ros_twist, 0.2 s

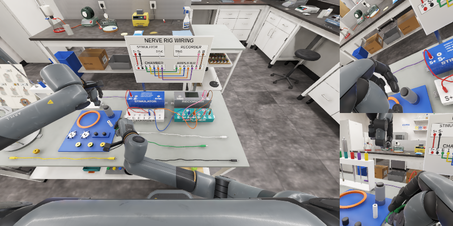R 419 261 154, 19 64 -74, 96 5 29, 0, tips 17 39 123, 24 58 126, 6 43 121, -14 43 56. L 519 336 258, -1 0 -100, -94 -33 1, 9, tips 18 -28 108, 25 -64 109, 6 -44 75, -13 -40 67. Base. Head 0 52. Camera 126 0 664, 62 0 -79, 0 -100 0

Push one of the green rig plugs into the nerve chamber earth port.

right_twist: {linear: {x: 0.036, y: -0.012, z: -0.002}, angular: {x: -0.13, y: 0.00, z: 0.04}}
right_gripper: {position: 0.000}
right_thumb: {thumb_x: 0.000, thumb_y: 0.000, thumb_z: 0.000}
right_index: {index_x: 0.000, index_y: 0.000, index_z: 0.000}
right_middle: {middle_x: 0.000, middle_y: 0.000, middle_z: 0.000}
right_ring: {ring_x: 0.000, ring_y: 0.000, ring_z: 0.000}
left_twist: {linear: {x: -0.061, y: 0.046, z: -0.103}, angular: {x: 0.00, y: 0.00, z: 0.00}}
left_gripper: {position: 0.009}
left_thumb: {thumb_x: 0.000, thumb_y: 0.000, thumb_z: 0.000}
left_index: {index_x: 0.000, index_y: 0.000, index_z: 0.000}
left_middle: {middle_x: 0.000, middle_y: 0.000, middle_z: 0.000}
left_ring: {ring_x: 0.000, ring_y: 0.000, ring_z: 0.000}
cmd_vel: {linear: {x: 0.000, y: 0.000}, angular: {z: 0.00}}
head: {pan: 0.00, tilt: 0.00}
